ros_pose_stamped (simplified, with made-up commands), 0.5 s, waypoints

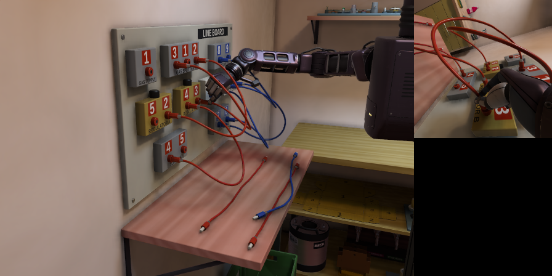R 563 -263 279, 56 15 -82, 12 96 26, 0, tips 14 33 105, 14 43 106, 5 37 55, -8 34 50, -17 33 45. Base. Camera 298 962 547, 21 -93 -30, -98 -22 0
pose: {position: {x: 0.5625, y: -0.2627, z: 0.2792}, orientation: {x: 0.097, y: 0.948, z: 0.109, w: 0.283}}
gripper: {position: 0.0000}
thumb: {thumb_x: 0.0139, thumb_y: 0.0327, thumb_z: 0.1050}
index: {index_x: 0.0141, index_y: 0.0434, index_z: 0.1056}
middle: {middle_x: 0.0054, middle_y: 0.0366, middle_z: 0.0553}
ring: {ring_x: -0.0078, ring_y: 0.0337, ring_z: 0.0500}
little: {little_x: -0.0174, little_y: 0.0326, little_z: 0.0454}
base: {forward: 0.0000, left: 0.0000, turn_left: 0.000}

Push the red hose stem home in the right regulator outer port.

pose: {position: {x: 0.5786, y: -0.2664, z: 0.2784}, orientation: {x: 0.098, y: 0.947, z: 0.108, w: 0.287}}
gripper: {position: 0.0003}
thumb: {thumb_x: 0.0159, thumb_y: 0.0618, thumb_z: 0.0903}
index: {index_x: 0.0196, index_y: 0.0161, index_z: 0.0900}
middle: {middle_x: 0.0054, middle_y: 0.0376, middle_z: 0.0533}
ring: {ring_x: -0.0088, ring_y: 0.0346, ring_z: 0.0475}
little: {little_x: -0.0174, little_y: 0.0336, little_z: 0.0434}
base: {forward: -0.0004, left: 0.0001, turn_left: 0.000}
